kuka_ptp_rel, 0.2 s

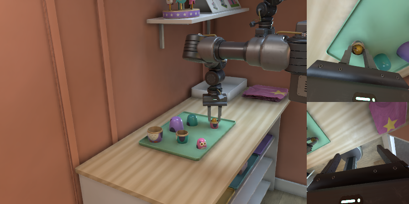R joints 129 37 -115 114 -78 28 163, 474 -275 323, 0 0 -100, 0 -100 0, 110. L joints 90 9 -113 90 -67 0 122, 513 83 52, 0 0 -100, 76 65 0, 35. Torso joints 702. Camera -301 1193 633, 70 -63 -34, -68 -73 -5

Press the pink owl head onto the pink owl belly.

R: PTP_REL {A1 0.05, A2 -0.02, A3 0.06, A4 0.13, A5 0.00, A6 0.01, A7 0.15}
L: PTP_REL {A1 1.38, A2 1.63, A3 0.24, A4 2.99, A5 -0.41, A6 0.21, A7 -1.86}
L: GRIP(34.9)
